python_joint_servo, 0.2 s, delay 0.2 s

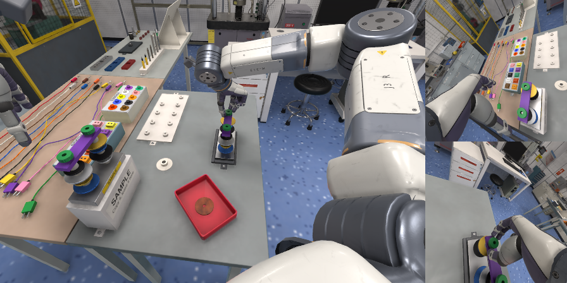R joints 119 56 -127 102 -108 94 -58, 539 -416 139, 0 1 -100, 17 -99 -1, 29, tips 15 25 124, 24 69 125, 7 69 125, -10 40 66, -21 39 60. L joints 105 29 -72 106 73 -101 73, 524 64 328, 0 0 -100, -100 0 0, 96, tips 15 12 123, 21 -106 124, 4 -106 125, -13 -107 122, -28 -104 102. Torso joints 603. Base. Head -36 45. Camera 117 -47 538, 58 -42 -70, -58 -81 0
right.servo_j([2.080, 0.979, -2.217, 1.783, -1.888, 1.646, -1.005])
right.gripper.move(0.029)
right.move_thumb(0.015, 0.025, 0.124)
right.move_index(0.024, 0.069, 0.125)
right.move_middle(0.007, 0.069, 0.125)
right.move_ring(-0.010, 0.040, 0.066)
right.move_little(-0.021, 0.039, 0.060)
left.servo_j([1.836, 0.506, -1.262, 1.855, 1.280, -1.769, 1.268])
left.gripper.move(0.096)
left.move_thumb(0.015, 0.012, 0.123)
left.move_index(0.021, -0.106, 0.124)
left.move_middle(0.004, -0.106, 0.125)
left.move_ring(-0.013, -0.107, 0.122)
left.move_little(-0.028, -0.104, 0.102)
torso.move(0.603)
base.move(0.000, 0.000, 0.000)
head.move(-0.622, 0.777)

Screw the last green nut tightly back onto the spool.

right.servo_j([2.004, 0.873, -2.175, 1.603, -1.717, 1.797, -0.715])
right.gripper.move(0.019)
right.move_thumb(0.015, 0.029, 0.124)
right.move_index(0.024, 0.063, 0.125)
right.move_middle(0.006, 0.065, 0.125)
left.servo_j([1.835, 0.506, -1.263, 1.853, 1.279, -1.768, 1.266])
